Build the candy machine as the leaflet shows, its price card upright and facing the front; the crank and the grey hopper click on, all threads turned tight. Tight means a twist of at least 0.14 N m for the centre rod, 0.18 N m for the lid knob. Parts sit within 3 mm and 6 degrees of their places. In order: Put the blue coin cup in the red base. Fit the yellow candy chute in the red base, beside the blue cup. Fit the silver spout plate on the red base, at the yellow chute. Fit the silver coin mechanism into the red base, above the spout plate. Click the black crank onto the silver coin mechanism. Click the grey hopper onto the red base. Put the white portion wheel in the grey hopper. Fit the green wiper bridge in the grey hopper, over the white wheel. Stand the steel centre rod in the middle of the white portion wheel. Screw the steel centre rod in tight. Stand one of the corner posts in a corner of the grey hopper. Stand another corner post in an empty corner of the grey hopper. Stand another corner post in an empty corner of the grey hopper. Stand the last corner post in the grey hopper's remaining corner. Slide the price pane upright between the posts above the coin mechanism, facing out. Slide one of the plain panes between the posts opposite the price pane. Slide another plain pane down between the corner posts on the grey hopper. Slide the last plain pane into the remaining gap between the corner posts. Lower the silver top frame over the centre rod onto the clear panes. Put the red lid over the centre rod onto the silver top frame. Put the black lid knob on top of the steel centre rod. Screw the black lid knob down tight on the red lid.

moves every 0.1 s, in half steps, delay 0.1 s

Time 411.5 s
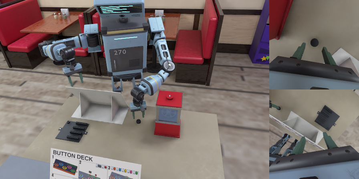C535 R396683529510598486417501444060e335643588 L496756520500600500401500485058e551685571

L500506500
hold
hold
L500508500
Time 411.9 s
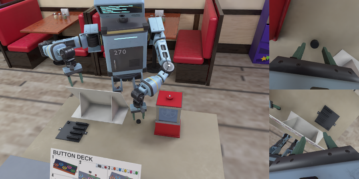C535 R396683529510598486417501444060e335643588 L496758520500600500401500484058e550686572

L498518499
L498528499
L498532499
L500528500
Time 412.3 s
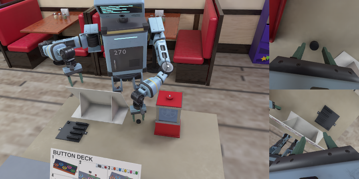C535 R396683529510598486417501444060e335643588 L495763520500600500401500485058e548688572

L498518499
hold
L499504502
hold
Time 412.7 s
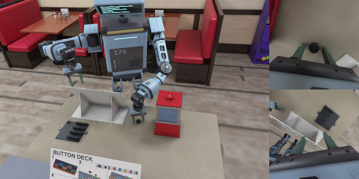C535 R396683529510598486417501444060e335643588 L495766520500600500401500485058e546689573

L500500500500500500460
L501498498500500500460
L500500500500500500460
L500500500500500500460
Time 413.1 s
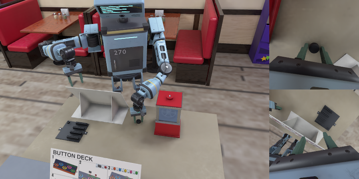C535 R396683529510598486417501444060e335643588 L495766520500600500401500485035e546689573

L500500500500500500490
L500500500500500500490
L500496500500500500490
L500490500
L500480500
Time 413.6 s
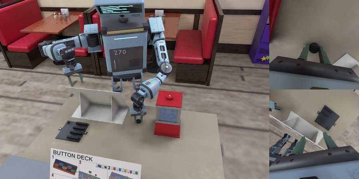C535 R396683529510598486417501444060e335643588 L495766520500600500401500485033e547689573

L500472500
L500470500
L500476500
L500484500
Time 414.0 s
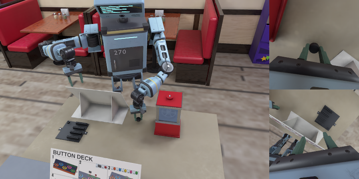C535 R396683529510598486417501444060e335643588 L495760520500600500401500485033e549688572

hold
hold
hold
L503488499500496500500
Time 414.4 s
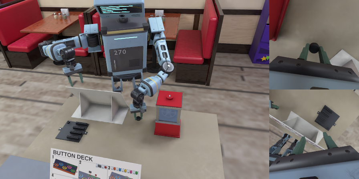C535 R396683529510598486417501444060e335643588 L495759520500600500401500485033e549687572

L505474498500490500500e513486494
L510452497500480500500e520478490
L513434498500474500500
L516414497502466501500
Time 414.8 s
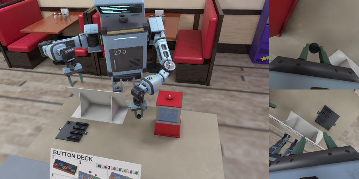C535 R396683529510598486417501444060e335643588 L497751519500600499403500474033e552684571

L518402496502460501500
L519398494500458500500
L518398496501460498500e523462487
L518398496503460499500e520458486
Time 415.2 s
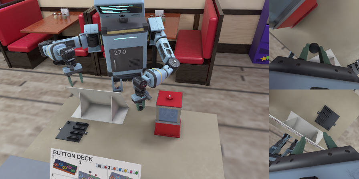C535 R396683529510598486417501444060e335643588 L500730518499600499415499447033e558678570

L518398496502460501500e515460488
L519398494500458500500e514456490
L519398494500458500500e518436485
L518398496502460501500e525414483
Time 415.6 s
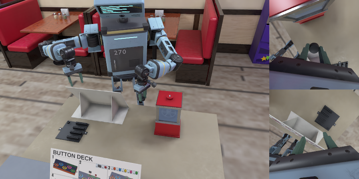C535 R396683529510598486417501444060e335643588 L505708517500600499435499424033e562669567

L523400495502460501500e527400488
L532410492500458500500e528404497
L546422488500456500500e530430506
L562446485502456501500e534460512
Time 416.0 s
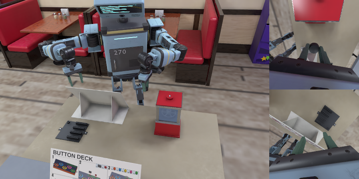C535 R396683529510598486417501444060e335643588 L510687516500600499461499408033e568650565

L578466482502456501500e544462519
L592484478500458500500e549472525
L599496477500458500500e545490528
L598514478500458500500e542506527
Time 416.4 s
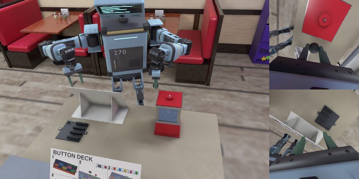C535 R396683529510598486417501444060e335643588 L528681512499600500493500400033e577641568

L596524478500460500500e537510523
L585532480500464500500
L569530483500468500500
L548524489499478497500
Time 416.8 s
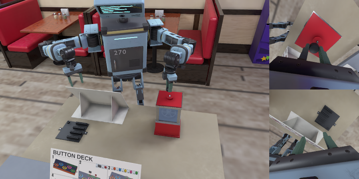C535 R396683529510598486417501444060e335643588 L547686508498600500521501402033e585644573

L530518493499486497500
L514508496
hold
L500500500
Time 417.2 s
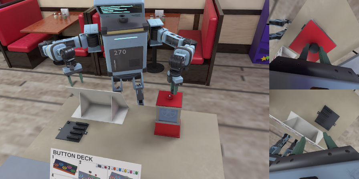C535 R396683529510598486417501444060e335643588 L553689506499600500530500405033e587645575

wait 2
L494500498
L488502498
L482504496
L478508497
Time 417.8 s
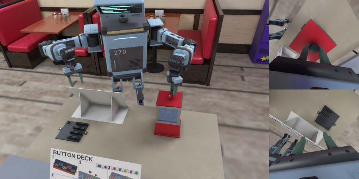C535 R396683529510598486417501444060e335643588 L552690506499600500530500405033e586645574

L480510497501502498500
L486512497
L494512498
L498514499
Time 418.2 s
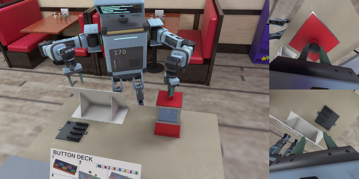C535 R396683529510598486417501444060e335643588 L548691505500600500529500404033e584646573

L500512500
L500510500
L500508500
L500506500
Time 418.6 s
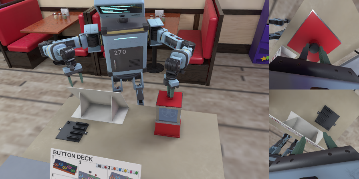C535 R396683529510598486417501444060e335643588 L548694505500600500529500404033e583648573

L500506500
L500506500500500500500
hold
hold
L500506500500526500500
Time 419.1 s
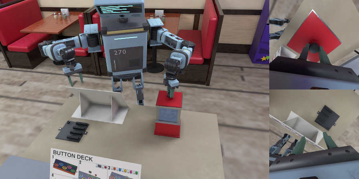C535 R396684529510598486417501444060e335643588 L547694505500600500529500404033e583648573

L502506501500556500500e504496501
L502506501500584500500
L500506500500600500500
L500506500500608500500
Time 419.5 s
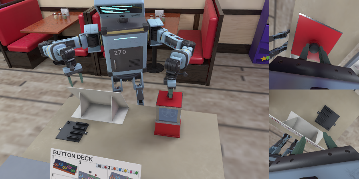C535 R396684529510598486417501444060e335643588 L548694505500600499484499401033e584647573

L502506501500610500500e502494501
L502506501500610500500
L501506503500610500500
L501506503501610498500
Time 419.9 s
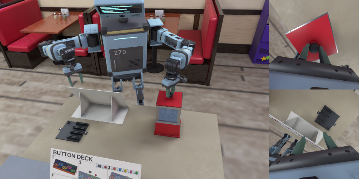C535 R396683529510598486417501444060e335643588 L547694505500600499418499443033e584646573

L501506503501610498500e502496501
L501506503500610500500
L503506503501610498500
L503506503501610498500
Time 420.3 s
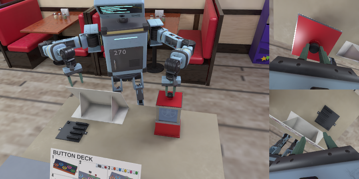C535 R396684529510598486417501444060e335643588 L547694505500600499402500520033e584646573

L503506503503610499500e500496500
L504506501501610498500
L504506501501608498500
L504506501501608498500
